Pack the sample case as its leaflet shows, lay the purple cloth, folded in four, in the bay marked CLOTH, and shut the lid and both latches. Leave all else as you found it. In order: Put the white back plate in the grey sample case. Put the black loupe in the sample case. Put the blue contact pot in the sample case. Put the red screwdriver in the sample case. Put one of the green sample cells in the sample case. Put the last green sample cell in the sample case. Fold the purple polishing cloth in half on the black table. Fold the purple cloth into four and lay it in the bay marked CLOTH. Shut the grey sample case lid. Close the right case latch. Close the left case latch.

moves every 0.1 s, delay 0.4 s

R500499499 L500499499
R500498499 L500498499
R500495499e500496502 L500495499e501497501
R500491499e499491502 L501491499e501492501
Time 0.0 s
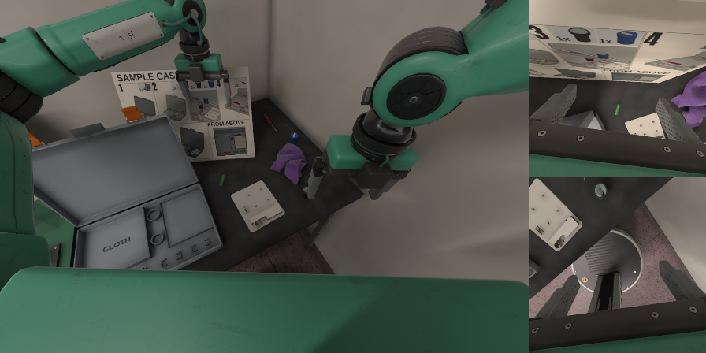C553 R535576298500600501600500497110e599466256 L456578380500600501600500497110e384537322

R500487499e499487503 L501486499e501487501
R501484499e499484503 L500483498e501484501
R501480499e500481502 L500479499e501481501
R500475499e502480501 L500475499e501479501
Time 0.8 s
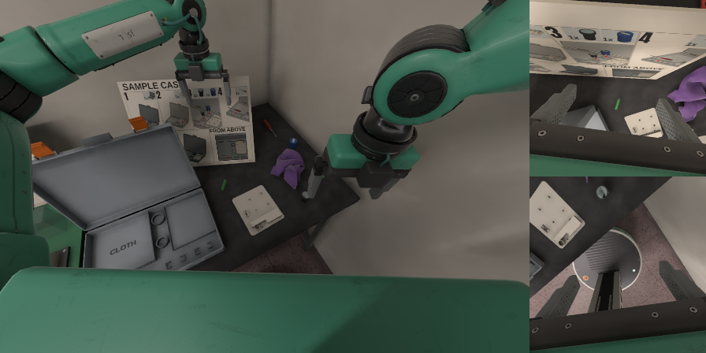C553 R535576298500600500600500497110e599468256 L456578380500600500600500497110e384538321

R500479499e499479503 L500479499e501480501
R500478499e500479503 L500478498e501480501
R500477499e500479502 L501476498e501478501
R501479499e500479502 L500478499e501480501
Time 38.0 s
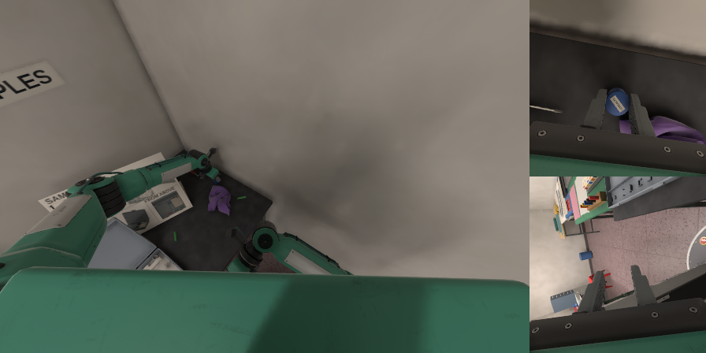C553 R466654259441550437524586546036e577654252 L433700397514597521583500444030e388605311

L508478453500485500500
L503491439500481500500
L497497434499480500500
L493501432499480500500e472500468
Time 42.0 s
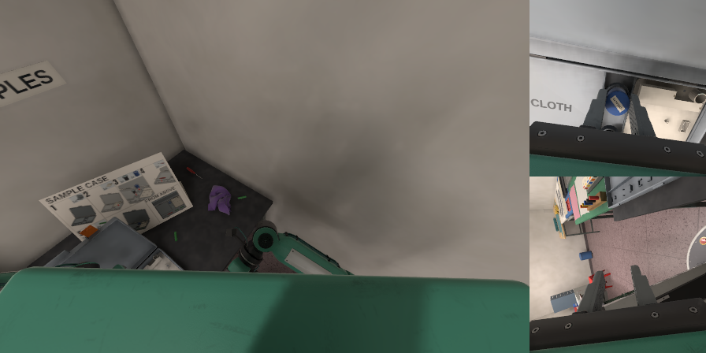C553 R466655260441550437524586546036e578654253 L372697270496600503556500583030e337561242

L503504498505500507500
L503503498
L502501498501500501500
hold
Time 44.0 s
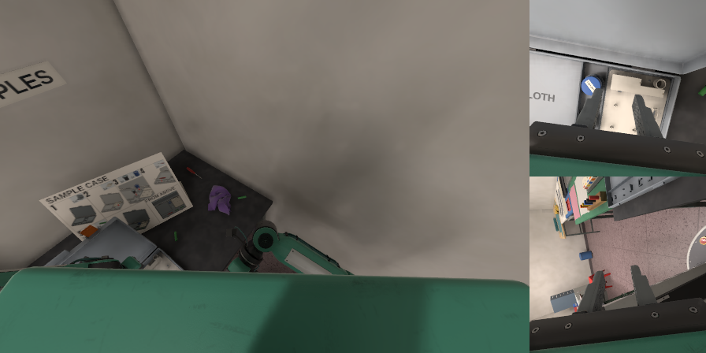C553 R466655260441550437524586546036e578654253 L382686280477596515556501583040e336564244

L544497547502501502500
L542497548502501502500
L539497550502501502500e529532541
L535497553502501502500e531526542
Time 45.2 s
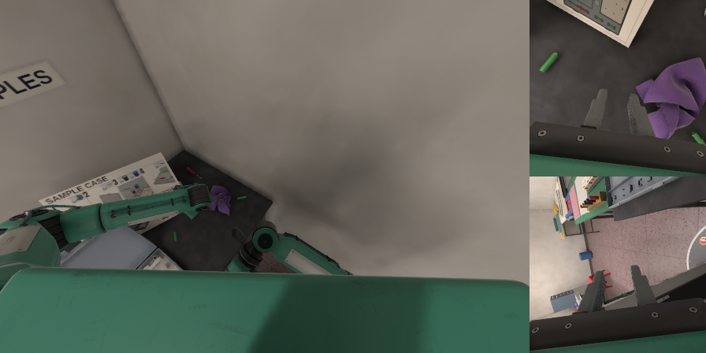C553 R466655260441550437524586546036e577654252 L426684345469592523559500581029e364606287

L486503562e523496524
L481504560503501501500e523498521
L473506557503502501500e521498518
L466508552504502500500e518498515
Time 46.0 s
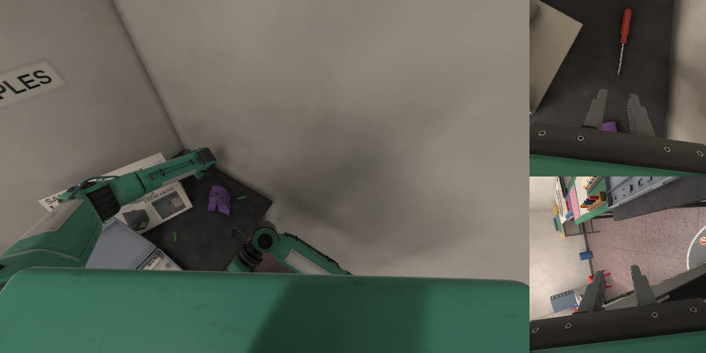C553 R466655259441550437524586546036e577654252 L417687397465589530562497579029e384606307

L463508520
L475506513502501500500
L487502505
L495500500
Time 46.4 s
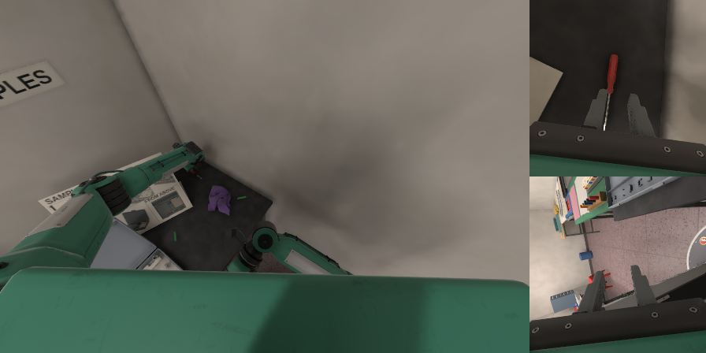C553 R466655259441550437524586546036e577654252 L398692413468588534563494577029e390606312

hold
hold
hold
hold
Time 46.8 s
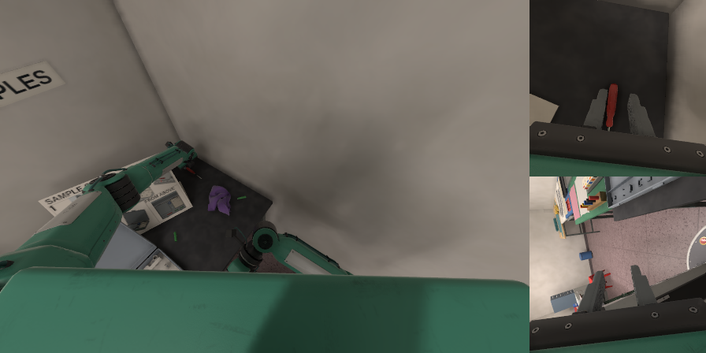C553 R466655259441550437524586546036e577654252 L389695418469588536564492577029e395606314

hold
L501498498
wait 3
L501507498
L500515498500499500500
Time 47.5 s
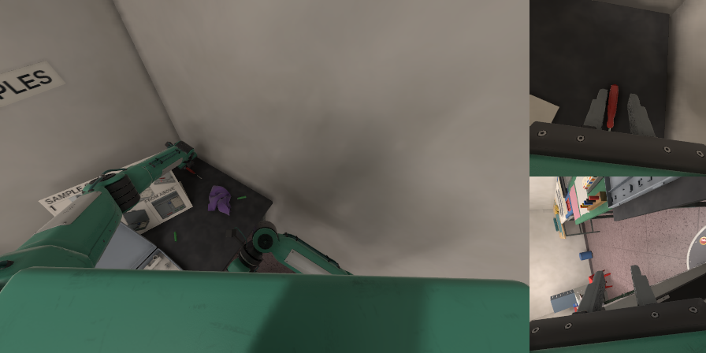C553 R466655259441550437524586546036e577654252 L389695418468588536564492577029e395606314

L500519498
L501516499
L501510498
L501502498
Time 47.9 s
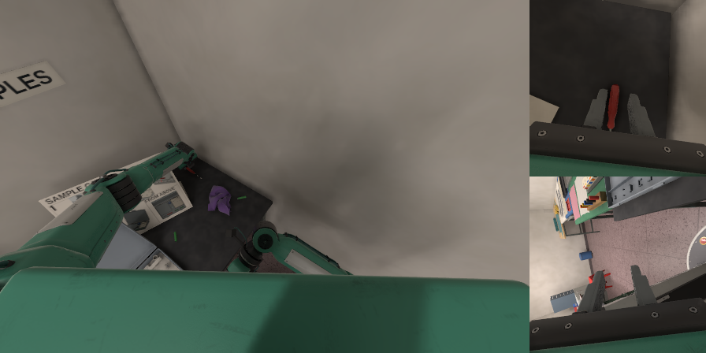C553 R466655259441550437524586546036e577654252 L389697418468588536564492577029e396607314

hold
L501498498500500500471
L501498498
hold
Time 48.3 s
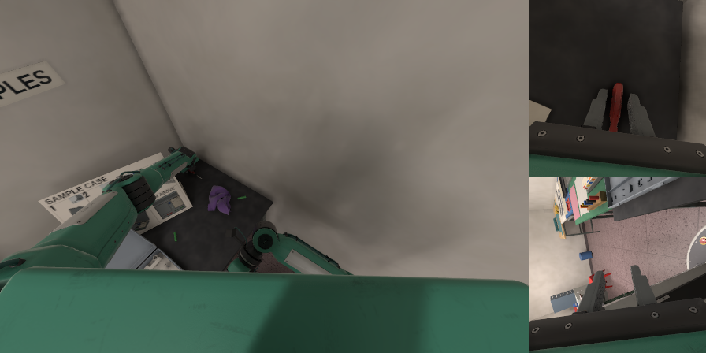C553 R466655259441550437524586546036e577654252 L389704417468588535563492577029e404610316

hold
hold
hold
hold
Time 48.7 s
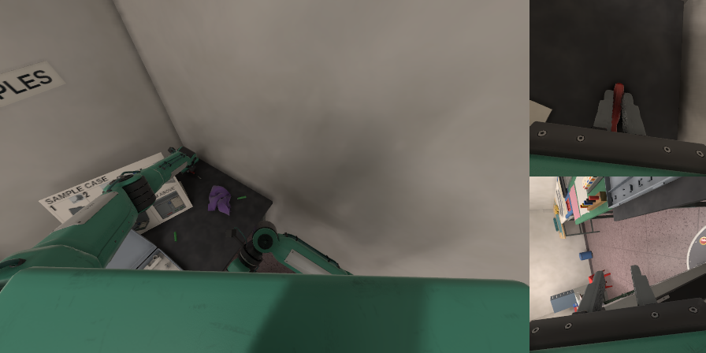C553 R466655259441550437524586546036e577654252 L389704417468588535563492577013e404610316

hold
L501497498
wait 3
L504487497500500501500
L509475495499500501500
L522466487498500502500
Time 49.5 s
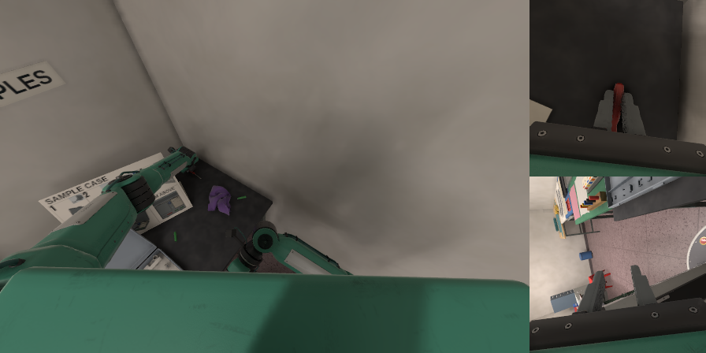C553 R466655259441550437524586546036e577654252 L389703417468588535563492577013e404610316

L536465478497501502500e470487493
L546469470497503502500e475489493
L550475465497505502500e481493492
L553483460497508502500e486499491
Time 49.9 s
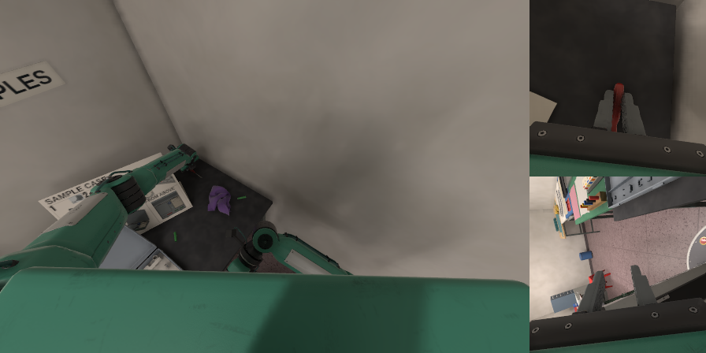C553 R466655259441550437524586546036e577654252 L391697416467588534563493577013e398608314

L552490457498511501500e487502490
L548495455499513500500e488503489
L545496451499514500500e488503488
L539497446499515500500e486503486
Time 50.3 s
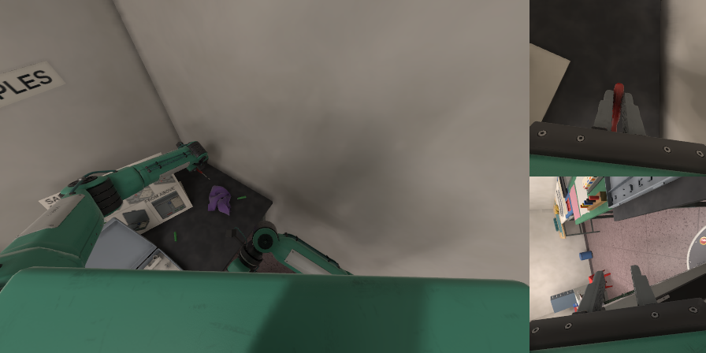C553 R466655259441550437524586546036e577654252 L410685404466588533567498574013e386604310

L533498442499516500500e483502483
L524499438499517500500e479500479
L517500436499518500500e477499477
L510501435499517500500e475497475
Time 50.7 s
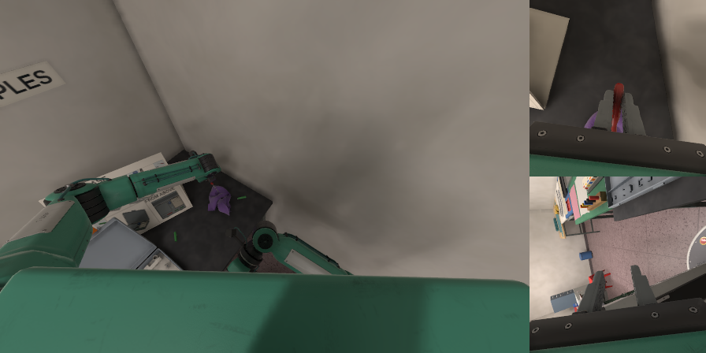C553 R466655259441550437524586546036e577654252 L429683385472588538580500560013e379604305

L505501433500517500500e475495473
L500501435500517500500e474493470
L496502434500517500500e474491468
L491502435500516500500e474488466
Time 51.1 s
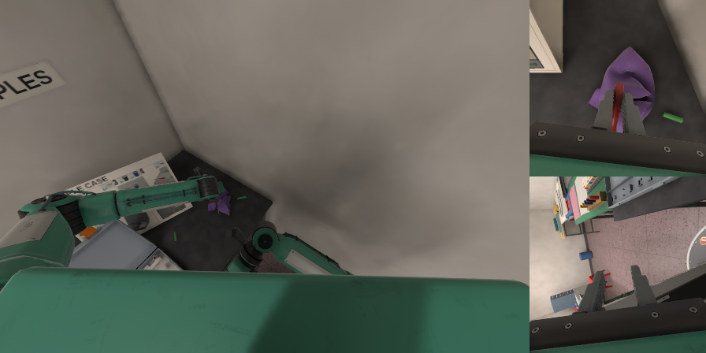C553 R466655259441550437524586546036e577654252 L438682359482588543592500538013e370604297

L487503434499515500500e473485464
L483503436499514500500e474482463
L480503439500514500500e475479461
L477503440500514500500e476474461
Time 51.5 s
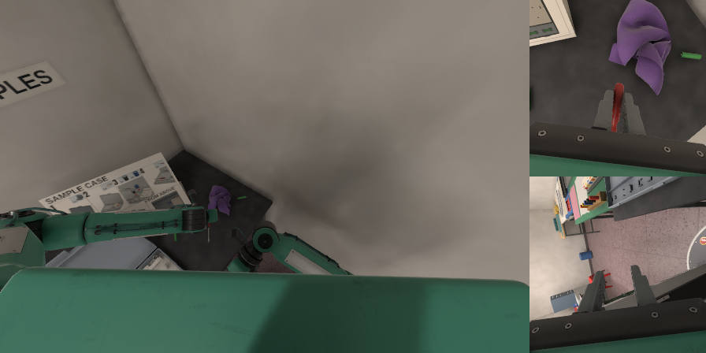C553 R466655260441550437524586546036e577654252 L437683332493588547599500515013e359601284

L475503438500514500500
L474503440500513500500
L473503441500512500500
L472504441500512500500
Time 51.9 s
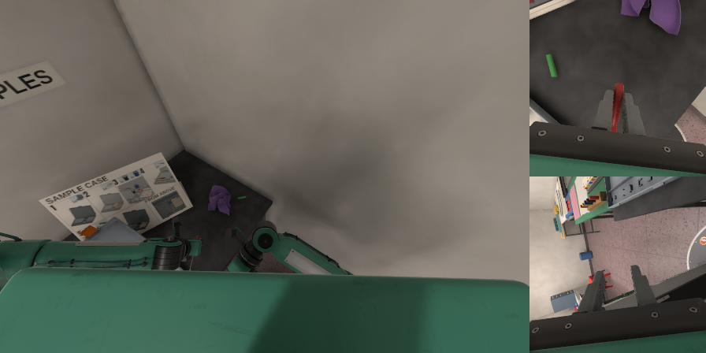C553 R466655260441550437524586546036e577654253 L429685306503588547600500494013e348594268

L472504440499513500500
L472503441500513500500
L472503440500513500500
L472503440500513500500
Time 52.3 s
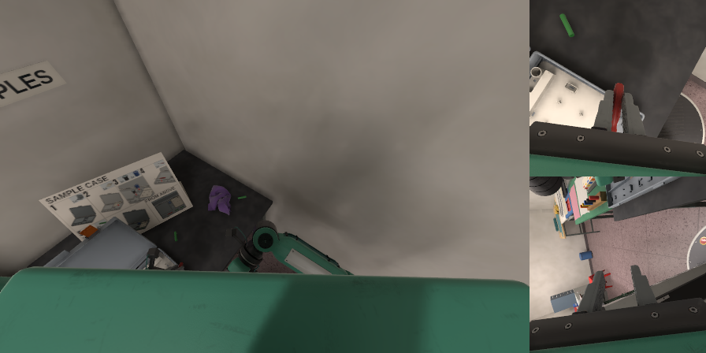C553 R466654260441550437524586546036e577654253 L418686282511588546597500476013e340581253

L473504441500513500500
L476505448500511500500
L480508456500510500500
L488515473
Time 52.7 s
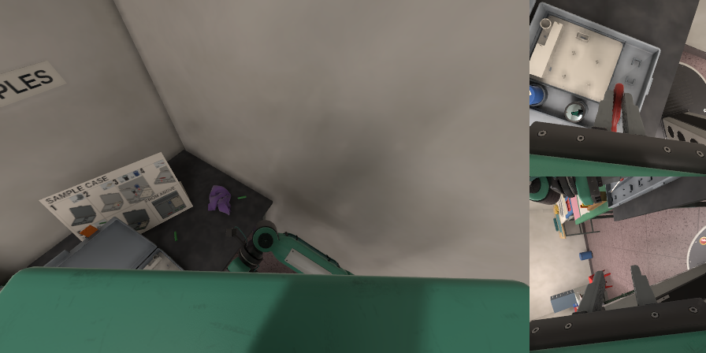C553 R466655260441550437524586546036e578654253 L406688257520588543591500458013e337569243

L495519487
L500513498500501501500
L501505500
hold
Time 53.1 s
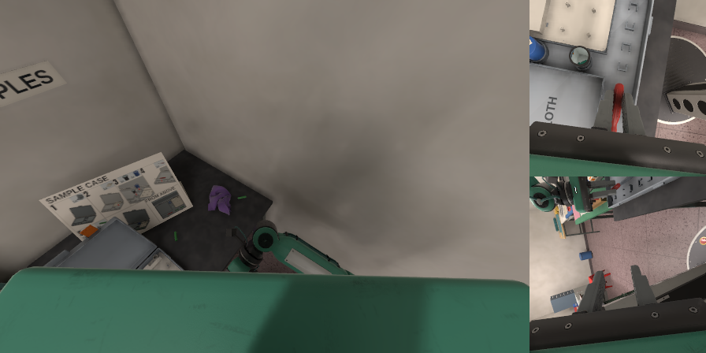C553 R466655260441550437524586546036e578654253 L396692237526588539583500445013e337565240

hold
hold
hold
hold
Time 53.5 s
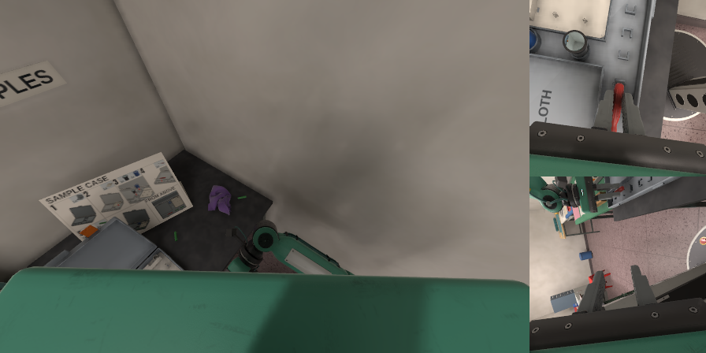C553 R466655260441550437524586546036e578654253 L395696235526588539583500444013e337570240

L500500500
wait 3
L502503498498499501500
L503506498497499502500
L502508498497500502500e501507505
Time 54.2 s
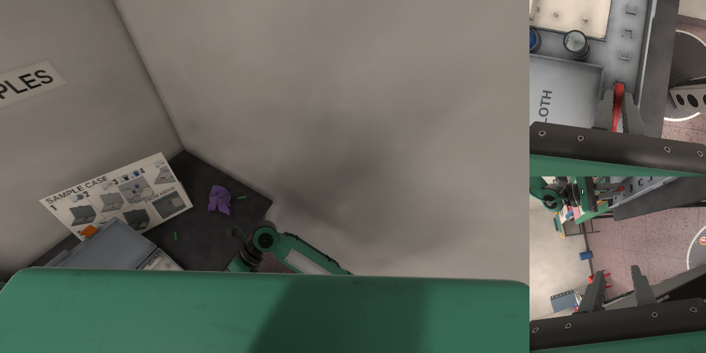C553 R466655260441550437524586546036e578654253 L395697235526588539583500444013e337571241

L501508499497500502500
L502506503
L504503504
L503504502502500499500
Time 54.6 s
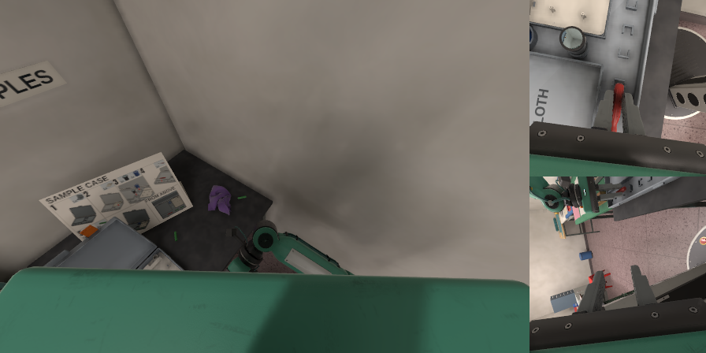C553 R466655260441550437524586546036e578654253 L396698235524590537583500444013e337572241

L501505499505500497500
hold
L500500499502500499500
hold
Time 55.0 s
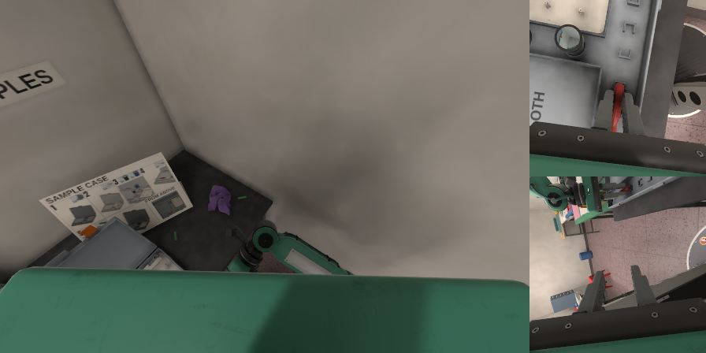C553 R466655260441550437524586546036e578654253 L396701236523591535583500444013e338574242

hold
L501500499500500500510
hold
hold
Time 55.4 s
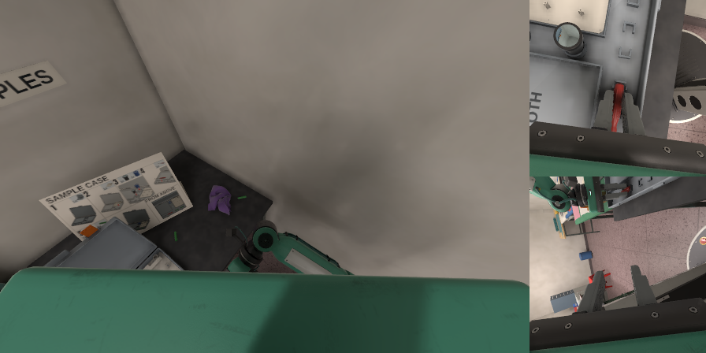C553 R466655260441550437524586546036e578654253 L396702236526588539583500444013e338577242

hold
L501497499
L501487500
L502477502500499500500
